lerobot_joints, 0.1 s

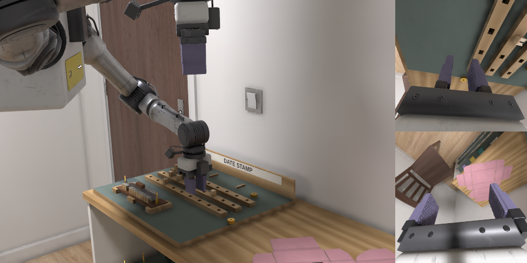R joints 139 75 -120 126 -70 98 -131, 365 -367 1400, 0 0 -100, 0 100 0, 94. L joints 31 42 -69 107 44 -81 7, 379 198 945, 0 0 -100, 80 60 0, 29. Torso joints 661. Base. Camera 332 -1241 1513, 4 96 -26, 100 -5 -4
{"right_j1.pos": 139.1, "right_j2.pos": 75.3, "right_j3.pos": -120.2, "right_j4.pos": 126.1, "right_j5.pos": -70.4, "right_j6.pos": 97.6, "right_j7.pos": -131.1, "right_grip.pos": 100, "left_j1.pos": 30.8, "left_j2.pos": 42.1, "left_j3.pos": -68.7, "left_j4.pos": 107.1, "left_j5.pos": 43.9, "left_j6.pos": -81.4, "left_j7.pos": 6.9, "left_grip.pos": 31, "t1.pos": 660.8, "forward.pos": 0.0, "left.pos": 0.0, "turn_left.pos": 0.0}

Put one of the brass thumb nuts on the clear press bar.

{"right_j1.pos": 139.1, "right_j2.pos": 75.3, "right_j3.pos": -120.1, "right_j4.pos": 126.1, "right_j5.pos": -70.3, "right_j6.pos": 97.6, "right_j7.pos": -131.1, "right_grip.pos": 100, "left_j1.pos": 34.5, "left_j2.pos": 34.8, "left_j3.pos": -68.3, "left_j4.pos": 99.1, "left_j5.pos": 44.9, "left_j6.pos": -83.2, "left_j7.pos": 5.8, "left_grip.pos": 31, "t1.pos": 660.8, "forward.pos": 0.0, "left.pos": -0.1, "turn_left.pos": 0.0}
